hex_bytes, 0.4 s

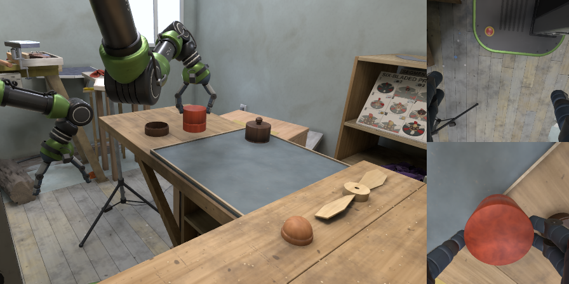R -48 279 992, 0 100 -1, -100 0 1, 70, tips 0 -43 145, 12 44 146, -12 44 146. L -449 497 838, 0 100 0, -78 0 -62, 126, tips 0 75 145, 12 -74 147, -12 -74 147. Base. Camera 1196, 2 37 93, 100 -4 0

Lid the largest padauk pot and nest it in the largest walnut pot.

625C208137F27FC8828F88008008008008008008008008007FB802801800800800000800800800800800800800800800800800800
